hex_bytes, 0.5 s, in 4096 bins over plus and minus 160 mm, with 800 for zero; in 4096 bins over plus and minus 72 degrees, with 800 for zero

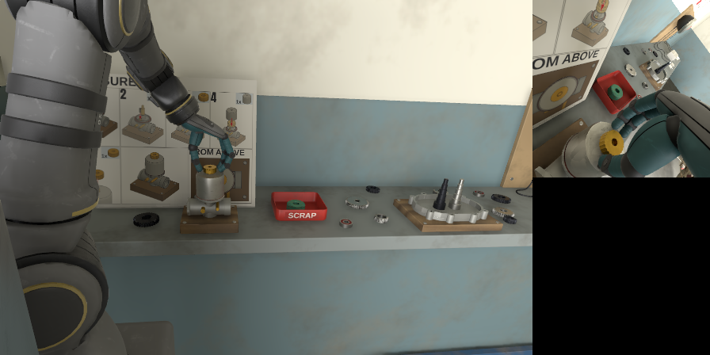R -102 242 666, 0 100 0, 95 0 32, 31, tips 12 17 104, 20 61 105, 5 61 105. Base. Camera 376, 2 36 93, 100 -6 0

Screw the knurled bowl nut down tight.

80280280280080182CEA280783D8038027D28038077D1803800800800
